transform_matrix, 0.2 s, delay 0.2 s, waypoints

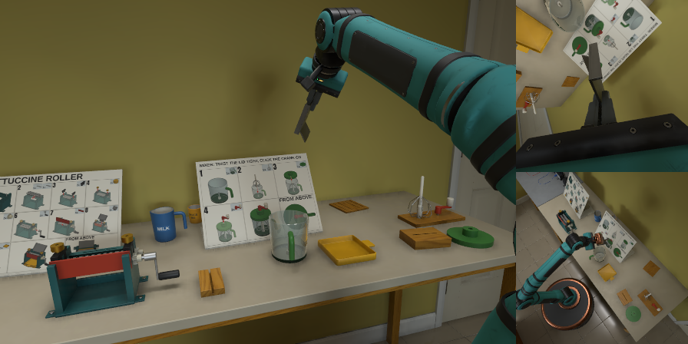R 491 -134 454, 69 -25 -68, 63 67 39, 2. Base. Camera -170 430 472, 84 -49 -23, -51 -86 -3
matrix: -0.363 0.630 0.686 0.491 0.700 0.671 -0.246 -0.134 -0.616 0.391 -0.684 0.454; gripper: 0.002
base: 0.000 0.000 0.000

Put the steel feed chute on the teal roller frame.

matrix: -0.587 0.357 0.727 0.545 0.452 0.889 -0.072 -0.027 -0.672 0.286 -0.683 0.455; gripper: 0.000
